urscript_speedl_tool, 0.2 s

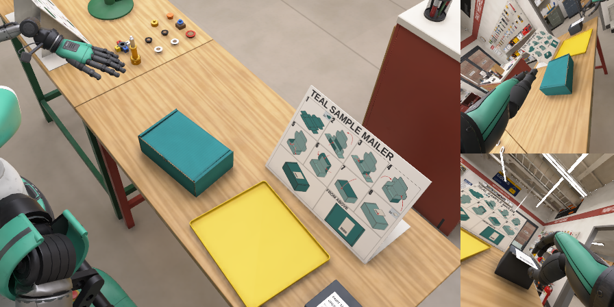R 164 1129 347, 65 56 51, 45 -83 34, 31, tips 15 24 124, 24 70 126, 6 70 125, -10 40 66, -21 39 60. L -406 1012 1064, 25 97 -5, -95 26 17, 29, tips 55 -104 74, 26 -143 97, 4 -153 102, -18 -145 98, -40 -123 85. Base. Camera 2048, 0 79 61, 100 0 0

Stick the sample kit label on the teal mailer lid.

speedl(in_tool([-0.002, -0.015, 0.122, -0.12, -0.01, -0.03]), a=5) # right
rq_move(172) # right
set_thumb([0.000, 0.000, 0.000]) # right
set_index([0.000, 0.000, 0.000]) # right
set_middle([0.000, 0.000, 0.000]) # right
set_ring([0.000, 0.000, 0.000]) # right
set_little([0.000, 0.000, 0.000]) # right
speedl(in_tool([0.000, 0.000, 0.000, 0.00, 0.00, 0.00]), a=5) # left
rq_move(179) # left
set_thumb([0.000, 0.000, 0.000]) # left
set_index([0.000, 0.000, 0.000]) # left
set_middle([0.000, 0.000, 0.000]) # left
set_ring([0.000, 0.000, 0.000]) # left
set_little([0.000, 0.000, 0.000]) # left
set_base([0.000, 0.000, 0.00])
